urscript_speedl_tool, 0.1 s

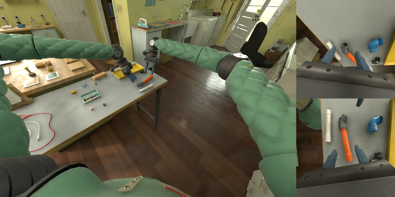R 6 425 725, -23 92 -31, -80 0 60, 55. L -117 425 631, 37 93 6, -16 0 99, 60. Camera 508, 0 71 70, 100 0 0

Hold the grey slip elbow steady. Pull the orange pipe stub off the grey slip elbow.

speedl(in_tool([0.001, -0.005, 0.000, 0.00, 0.00, 0.00]), a=5) # right
rq_move(128) # right
speedl(in_tool([-0.001, -0.004, -0.003, 0.00, 0.00, 0.00]), a=5) # left
rq_move(117) # left
